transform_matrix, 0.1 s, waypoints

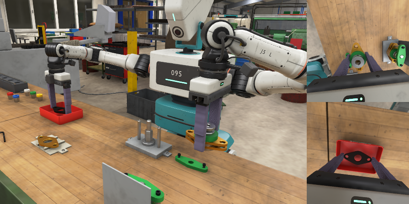R 388 -451 40, 1 0 -100, 1 100 0, 111. L 421 271 138, 0 0 -100, 100 0 0, 58. Base. Camera 934 496 418, -75 -58 -32, -62 79 2
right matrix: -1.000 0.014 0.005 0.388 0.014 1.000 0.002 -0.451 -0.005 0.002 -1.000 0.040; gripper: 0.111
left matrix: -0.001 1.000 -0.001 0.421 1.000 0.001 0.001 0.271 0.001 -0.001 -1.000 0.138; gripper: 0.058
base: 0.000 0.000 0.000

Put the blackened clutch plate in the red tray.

right matrix: -1.000 0.009 -0.001 0.389 0.009 1.000 0.000 -0.450 0.001 0.000 -1.000 0.017; gripper: 0.101
left matrix: -0.005 1.000 0.001 0.421 1.000 0.005 -0.006 0.271 -0.006 0.001 -1.000 0.141; gripper: 0.048
